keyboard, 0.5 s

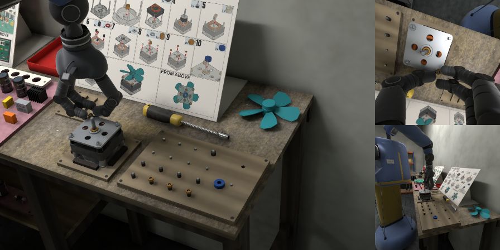R -267 705 962, -1 100 0, -97 -1 26, 3, tips 0 -14 159, 15 15 161, -15 7 157. Camera 766, -5 62 79, 100 7 0

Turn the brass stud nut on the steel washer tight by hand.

> a6 s2 q53 z6 thumb 0 0 -1 index 0 -2 -1 middle 0 5 2
